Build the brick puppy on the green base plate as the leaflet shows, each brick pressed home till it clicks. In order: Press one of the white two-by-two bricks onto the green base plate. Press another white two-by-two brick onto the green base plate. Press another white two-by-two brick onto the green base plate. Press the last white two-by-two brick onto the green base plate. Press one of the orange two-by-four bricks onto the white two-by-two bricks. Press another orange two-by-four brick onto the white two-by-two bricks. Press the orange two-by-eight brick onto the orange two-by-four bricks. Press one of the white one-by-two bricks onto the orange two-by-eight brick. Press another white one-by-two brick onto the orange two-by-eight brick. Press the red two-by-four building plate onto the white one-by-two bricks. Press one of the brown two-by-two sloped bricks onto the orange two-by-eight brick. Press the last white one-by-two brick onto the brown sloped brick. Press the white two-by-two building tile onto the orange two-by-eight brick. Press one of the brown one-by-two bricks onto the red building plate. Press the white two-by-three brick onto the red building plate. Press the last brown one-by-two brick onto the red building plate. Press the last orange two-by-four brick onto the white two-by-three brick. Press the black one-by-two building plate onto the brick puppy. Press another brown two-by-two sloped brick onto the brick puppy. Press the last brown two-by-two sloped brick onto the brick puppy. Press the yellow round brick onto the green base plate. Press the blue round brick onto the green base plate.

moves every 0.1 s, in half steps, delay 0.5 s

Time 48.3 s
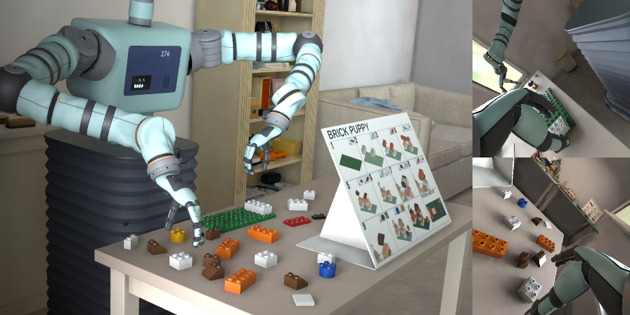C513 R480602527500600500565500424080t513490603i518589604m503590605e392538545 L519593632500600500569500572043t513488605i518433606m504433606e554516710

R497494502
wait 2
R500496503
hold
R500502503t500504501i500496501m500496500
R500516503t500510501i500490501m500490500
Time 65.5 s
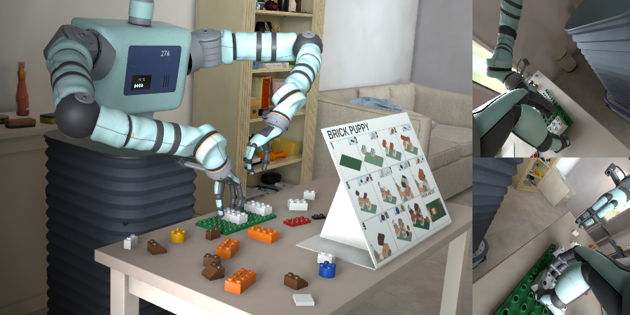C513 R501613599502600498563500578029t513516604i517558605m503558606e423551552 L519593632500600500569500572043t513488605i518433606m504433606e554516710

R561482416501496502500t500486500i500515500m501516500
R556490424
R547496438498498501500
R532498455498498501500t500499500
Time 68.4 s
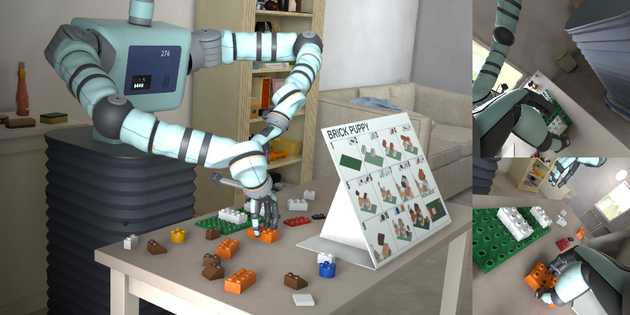C513 R521614571500600500560500580025t513520604i517558605m503558605e439552560 L519593632500600500569500572043t513488605i518433606m504433606e554516710

R489450515t498530488i505477492e485472479
R477440530500502500500t498529489i503478493m501490497
R459446553500504500500t499528490i497482493m501490496
R447456571500506500500t502526492i497485495m500491497
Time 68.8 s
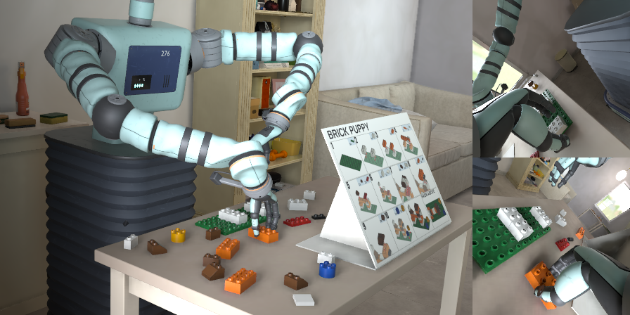C513 R521614571500600500560500580024t516520604i512557605m502556605e439552560 L519593632500600500569500572043t513488605i518433606m504433606e554516710

R445474575501506502500t503523493i499486495
R449492570503506500500t504522494i500487496m500491497
R458512559m500492497
R471524542503502500500
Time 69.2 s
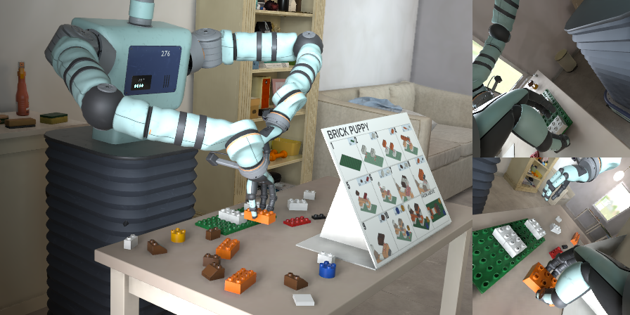C513 R517603576500600500561500579025t511519604i519556605m503557606e435546555 L519593632500600500569500572043t513488605i518433606m504433606e554516710

R483526524501502502500t503525493i499486496m500491497
R493522507t504528491i499484495
R497512502t504530489i499482493m501490496
R498502501
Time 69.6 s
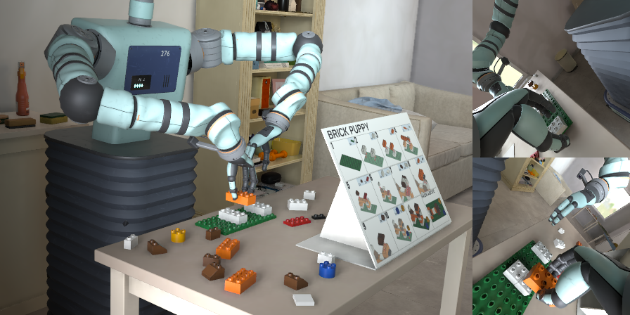C513 R506599592501600500565500576026t511518604i518556605m503557606e426542550 L519593632500600500569500572043t513488605i518433606m504433606e554516710

Rt504529490i499482494
hold
hold
hold
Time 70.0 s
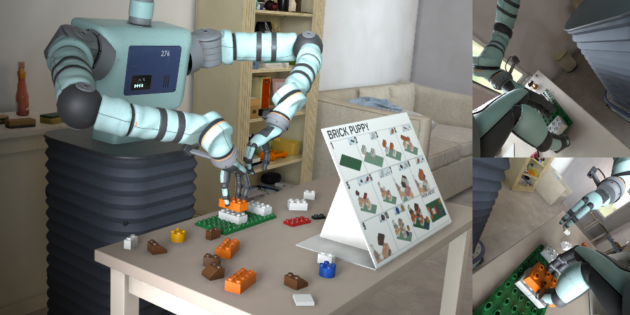C513 R503605596500600501566500575026t512518604i518557606m503557606e424545550 L519593632500600500569500572043t513488605i518433606m504433606e554516710

R498498501499502498500t504527491i500483494
R500498503499504498500
R498500504500504497500t504526491
R498502501
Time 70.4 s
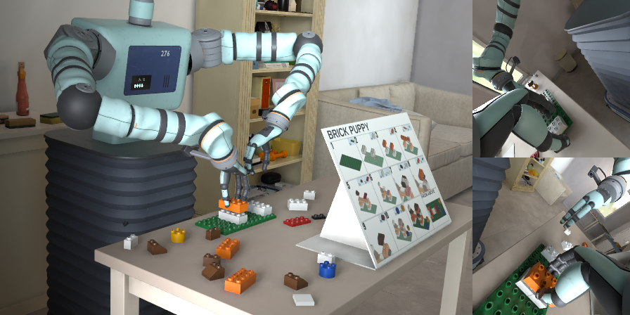C513 R503605596500600501566500575026t512519604i517557605m504557606e424546551 L519593632500600500569500572043t513488605i518433606m504433606e554516710

R498504501500502500500i499484495m499491497
R498506501
R498506501
R498508501
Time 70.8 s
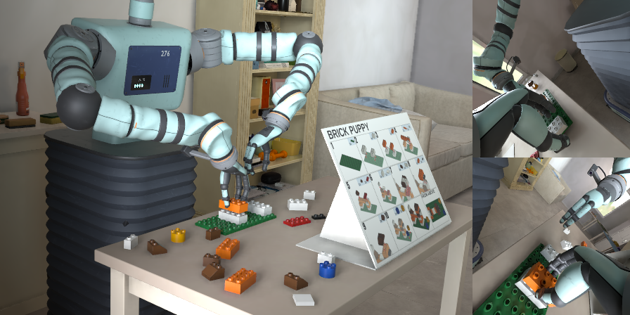C513 R504606596501600500567499574026t513518605i518556605m504557605e424546550 L519593632500600500569500572043t513488605i518433606m504433606e554516710

R498512501
R498516501
R498522501t503528491i498482494m501490497
R497526500t503531489i498480492m501489496
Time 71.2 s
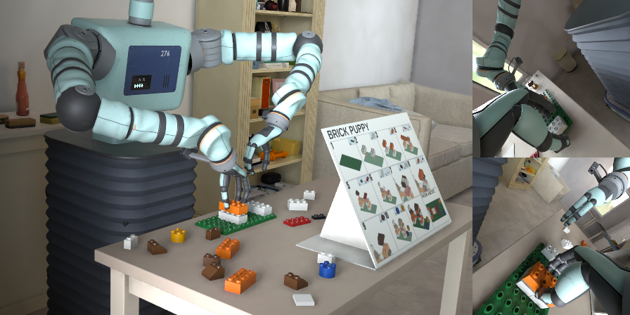C513 R504607596501600500568499573026t513519604i519557606m503557605e424547551 L519593632500600500569500572043t513488605i518433606m504433606e554516710

R497528500t504536486i498477491m501488496
R497532500t504537484i499477490m500487495
R502500499500500500500
R500498497
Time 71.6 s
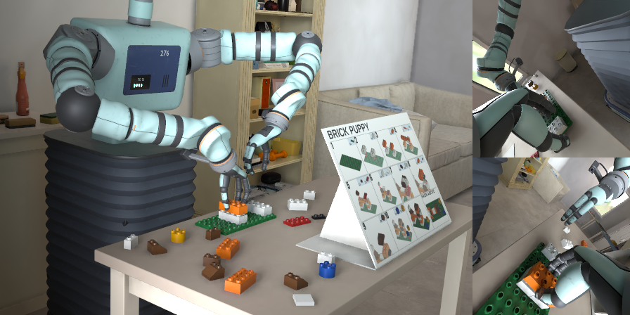C513 R504607596502600500568499573026t513518604i519556605m503557605e424547551 L518593632500600500569500572043t513488605i518433606m504433606e554517710

Ri503477491 L502498499
R497502500500500500500
hold
hold
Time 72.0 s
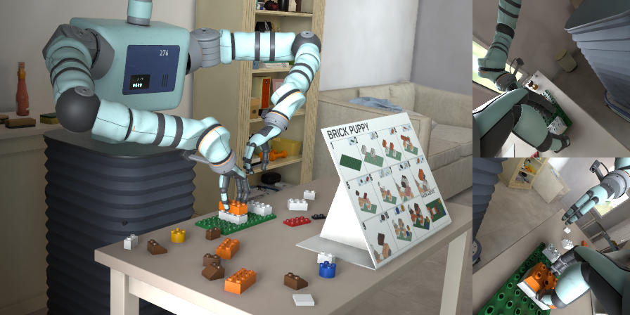C513 R503608597502600500568499573025t511518604i514555604m503556604e424548551 L518593632500600500569500572043t513488605i518433606m504433606e554517709

R497502502500498500500t503536485
R497498502500494500500t502532488i503480492m502490496
R497492502498490501500t501530489i503481493
R495492503498488501500t501529491i503482494m501491497
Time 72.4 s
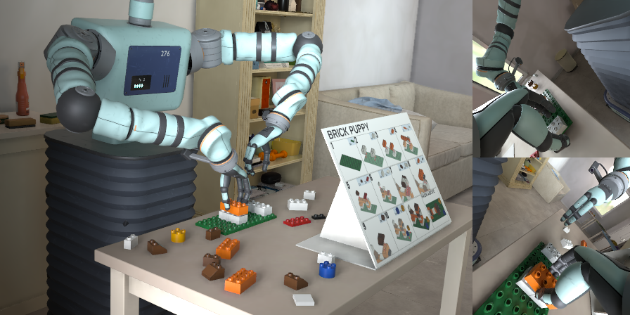C513 R504607596501600500568499573025t513518604i514556605m502555605e424547551 L519594632500600500569500572043t513488605i518433606m504433606e554517710

R495494503499488498500t501528491
R498494504499492498500t502527492i500483494
Rt503526492i499484494
Rt504525493i498485495m501491497
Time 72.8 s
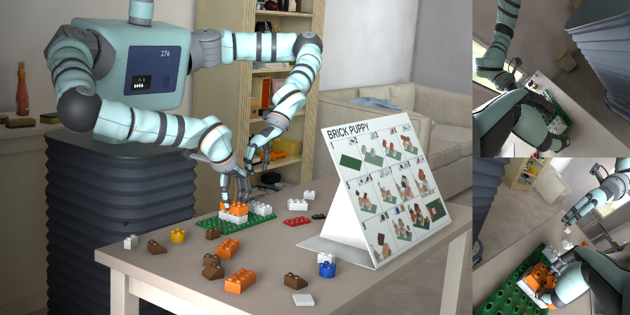C513 R504607596501600500566499575025t513518604i515556605m503556605e424547551 L519594632500600500569500572043t513488605i518433606m504433606e554517710

Ri499486495
Ri499485495
Rt504528491i499484494m500490496
R497498500500502500500t505529490i499483494
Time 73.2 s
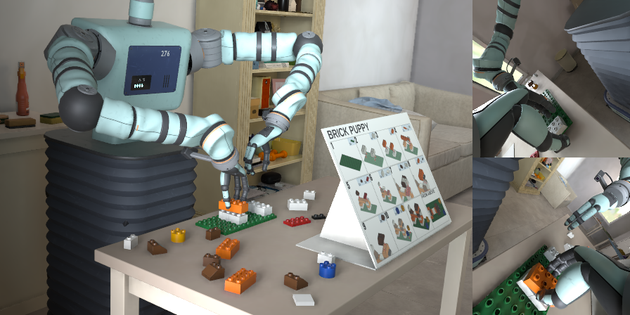C513 R504606597501600499560500580026t510517604i518555605m503557605e425547551 L519593632500600500569500572043t513488605i518433606m504433606e554516710

R497498500500508500500t505530490i499482494m500489496
R498496501500516500500t505532489i500481493
R500496500500518500500t505532488i499480492
R500496500499514498500
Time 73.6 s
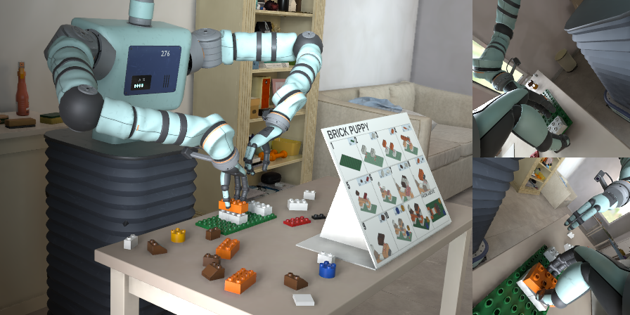C513 R504606597501600499560500580026t511517604i518555605m504557605e425547551 L519593632500600500569500572043t513488605i518433606m504433606e554516710

R498496501499508498500t504530489i499481493
Rt504530490
hold
Rt502529490i502482493m500491496
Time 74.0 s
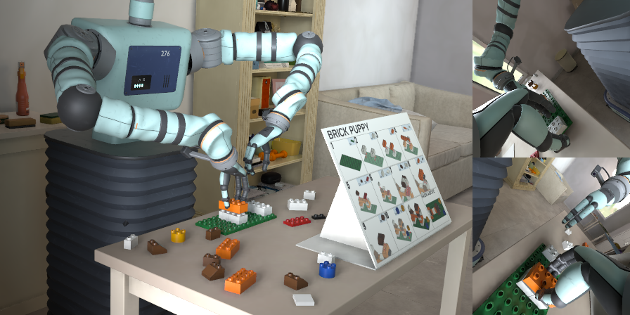C513 R504606597501600499568500574026t512518604i517556605m504556605e424546551 L519593632500600500569500572043t513488605i518433606m504433606e554517710

Rt501528491i502483494
Rt501526492i501484495m500492497
hold
Rt501525492
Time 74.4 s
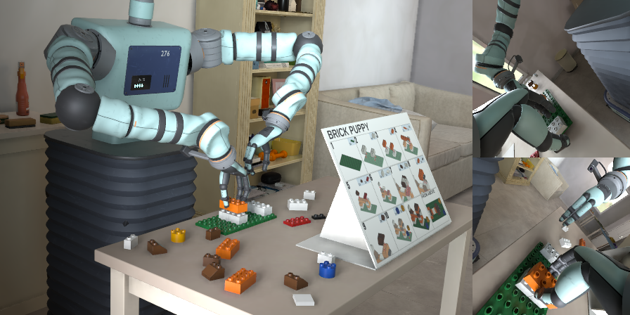C513 R504606597502600498570500571025t514518605i515556605m504556605e424546550 L519593632500600500569500572043t513488605i518433606m504433606e554517710

R497498500
hold
hold
R498498501t501526492i500483494
